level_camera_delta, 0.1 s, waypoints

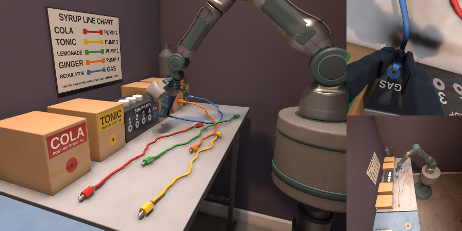R -45 319 1114, -28 95 12, -39 1 -92, 17. Base. Camera 382, 0 28 96, 100 0 0

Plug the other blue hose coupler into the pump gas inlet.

R491499503500500500483 B500500500
